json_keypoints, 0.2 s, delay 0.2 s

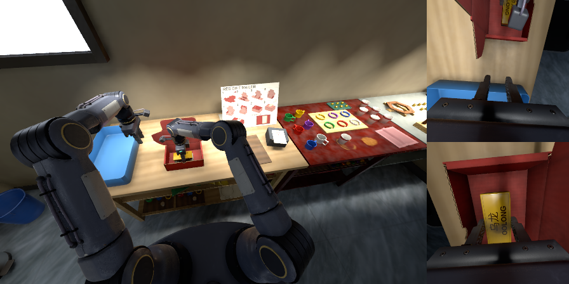R 568 88 58, 0 0 -100, 100 1 0, 52. L 594 284 203, 0 -5 -100, -100 -1 0, 30. Base. Head -9 49. Camera 52 -10 742, 65 -10 -75, -15 -99 0
{"right": {"points": [568.1, 88.3, 178.3, 532.4, 88.0, 58.3, 604.0, 88.8, 58.3]}, "left": {"points": [594.6, 289.9, 322.7, 569.1, 283.7, 203.0, 619.3, 284.0, 202.8]}, "base": [0.0, 0.0, 0.000], "head": [-0.151, 0.850]}

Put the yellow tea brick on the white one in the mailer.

{"right": {"points": [568.2, 87.8, 168.8, 535.3, 88.1, 48.7, 601.9, 88.7, 48.9]}, "left": {"points": [594.2, 289.7, 323.0, 568.7, 283.6, 203.2, 618.9, 283.9, 203.0]}}
